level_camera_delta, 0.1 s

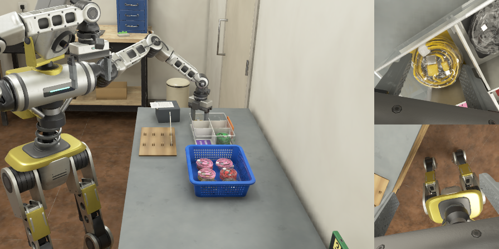R -283 385 1168, 0 100 0, -69 0 -72, 110. L 87 770 1750, 0 100 1, 78 1 -63, 65. Base. Camera 805, 1 41 91, 100 -4 0

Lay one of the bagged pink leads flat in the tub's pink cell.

L500491500 B500500500
